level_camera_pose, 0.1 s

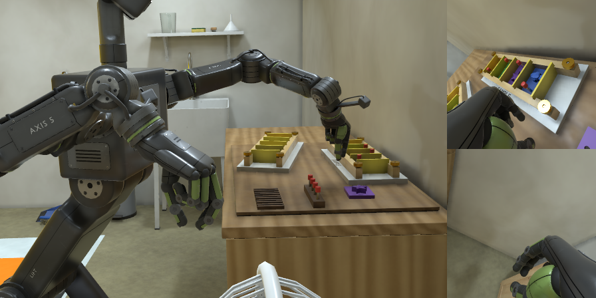R -55 260 731, 0 100 0, 98 0 -19, 14, tips 15 32 124, 24 61 126, 7 62 125, -10 40 66, -21 39 60. L 339 342 1489, 0 100 0, -48 0 -88, 17, tips 15 -24 124, 15 -69 126, 6 -44 74, -10 -40 66, -22 -39 60. Base. Camera 445, -1 21 98, 100 3 0
R486565433500600500598500481014t500500500i500500500m500500500r500500500l500500500 L585586622500600500452500412017t500500500i500500500m500500500r500500500l500500500 B500500500

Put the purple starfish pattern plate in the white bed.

Ri501500500r500500499 L588586609500600500457500410017
